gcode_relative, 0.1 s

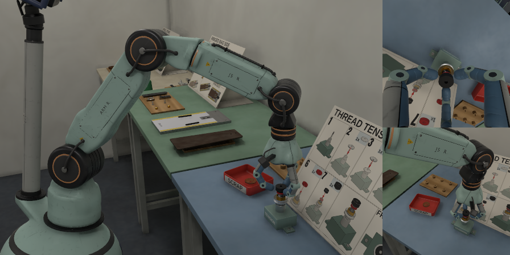R 328 -411 93, -1 0 -100, 31 95 0, 34, tips 0 -26 132, 22 12 132, -22 12 133. Base. Camera -444 -1064 661, 56 74 -36, 79 -62 -5

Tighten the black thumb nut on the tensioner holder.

G91 G1 X0.5 Y-0.3 Z-0.2 A0.3 B-0.3 C12.4 S24.7
